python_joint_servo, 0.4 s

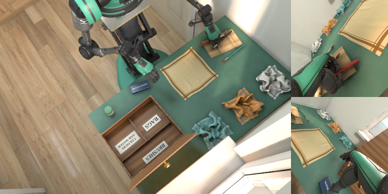R joints 3 19 -18 133 15 -89 10, 393 -116 966, 1 0 -100, 94 35 1, 96, tips 15 -12 123, 21 106 124, 4 106 125, -13 107 122, -28 104 102. L joints -15 24 11 109 28 -56 -18, 401 358 806, 3 15 -99, -98 22 0, 1, tips 18 -34 106, 19 -57 108, 6 -44 68, -10 -40 61, -21 -40 55. Torso joints 345. Base. Camera 946 -360 2203, -34 11 -93, 59 80 -12
right.servo_j([0.053, 0.331, -0.311, 2.327, 0.265, -1.552, 0.169])
right.gripper.move(0.096)
right.move_thumb(0.015, -0.012, 0.123)
right.move_index(0.021, 0.106, 0.124)
right.move_middle(0.004, 0.106, 0.125)
right.move_ring(-0.013, 0.107, 0.122)
right.move_little(-0.028, 0.104, 0.102)
left.servo_j([-0.270, 0.411, 0.189, 1.901, 0.489, -0.986, -0.313])
left.gripper.move(0.001)
left.move_thumb(0.018, -0.034, 0.106)
left.move_index(0.019, -0.057, 0.108)
left.move_middle(0.006, -0.044, 0.068)
left.move_ring(-0.010, -0.040, 0.061)
left.move_little(-0.021, -0.040, 0.055)
torso.move(0.345)
base.move(0.000, 0.000, 0.000)

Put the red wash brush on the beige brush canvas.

left.servo_j([-0.271, 0.420, 0.199, 1.933, 0.493, -1.017, -0.301])
left.gripper.move(0.000)
left.move_thumb(0.018, -0.038, 0.104)
left.move_index(0.019, -0.054, 0.107)
left.move_middle(0.006, -0.044, 0.065)
left.move_ring(-0.010, -0.041, 0.058)
left.move_little(-0.021, -0.041, 0.053)
